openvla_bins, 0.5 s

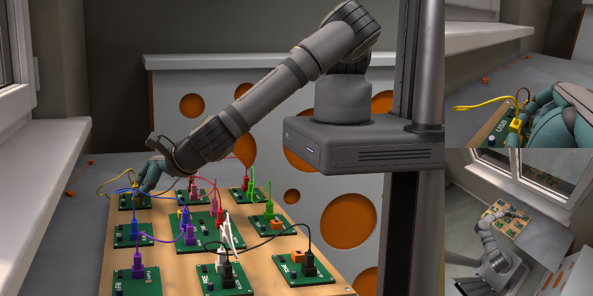R -167 88 946, -64 76 11, -21 -31 93, 4, tips 15 27 90, 16 48 91, 6 38 53. Base. Camera 1133, -1 -98 -22

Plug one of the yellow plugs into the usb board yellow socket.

128 128 128 128 128 128 0 128 129 128 128 127 127 128 128 128 128 128 128
